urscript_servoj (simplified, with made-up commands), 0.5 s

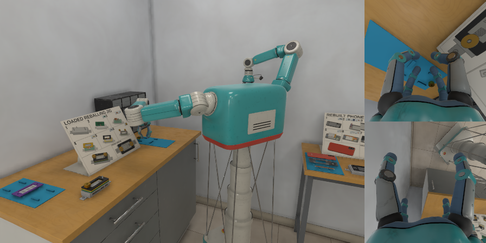R joints -1 146 12 118 -35 71 116, 318 -344 307, 0 0 -100, 0 100 0, 126, tips 0 -73 123, 72 0 123, 0 72 123, -72 0 123. L joints 45 70 -42 97 -100 93 155, 454 414 72, -1 1 -100, -53 85 1, 34, tips 0 24 123, 23 0 123, 0 -23 123, -24 0 123. Torso joints 513. Base. Camera -872 877 536, 84 -47 -26, -49 -87 -2
right: servoj([-0.0228, 2.5566, 0.2103, 2.0663, -0.6152, 1.2422, 2.0196])
right: rq_move(0)
right: set_thumb([0.000, -0.073, 0.123])
right: set_index([0.072, 0.000, 0.123])
right: set_middle([0.000, 0.072, 0.123])
right: set_ring([-0.072, 0.000, 0.123])
left: servoj([0.7896, 1.2130, -0.7286, 1.6922, -1.7499, 1.6275, 2.7008])
left: rq_move(187)
left: set_thumb([0.000, 0.024, 0.123])
left: set_index([0.023, 0.000, 0.123])
left: set_middle([0.000, -0.023, 0.123])
left: set_ring([-0.024, 0.000, 0.123])
set_torso([0.513])
set_base([0.000, 0.000, 0.0000])

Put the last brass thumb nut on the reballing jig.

right: servoj([-0.0242, 2.5576, 0.2111, 2.0658, -0.6145, 1.2427, 2.0193])
left: servoj([1.1158, 0.8484, -0.8312, 0.9707, -1.8806, 1.6453, 2.7239])
left: rq_move(186)
left: set_thumb([0.000, 0.023, 0.123])
left: set_index([0.024, 0.000, 0.123])
